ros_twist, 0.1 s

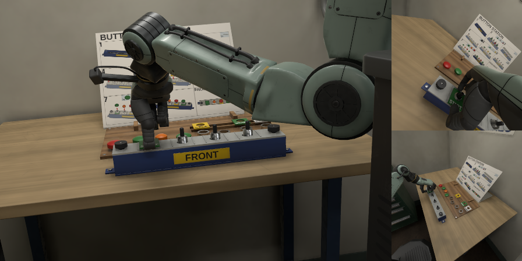R 489 279 46, 0 0 -100, 100 -5 0, 25, tips 22 26 129, 22 86 131, 8 54 76, -13 52 67. Base. Camera -371 326 331, 94 -16 -29, -19 -98 -7

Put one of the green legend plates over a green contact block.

twist: {linear: {x: 0.007, y: 0.006, z: -0.020}, angular: {x: 0.00, y: 0.00, z: 0.00}}
gripper: {position: 0.010}
thumb: {thumb_x: 0.000, thumb_y: 0.000, thumb_z: 0.000}
index: {index_x: 0.000, index_y: 0.000, index_z: 0.000}
middle: {middle_x: 0.000, middle_y: 0.000, middle_z: 0.000}
ring: {ring_x: 0.000, ring_y: 0.000, ring_z: 0.000}
cmd_vel: {linear: {x: 0.000, y: 0.000}, angular: {z: 0.00}}
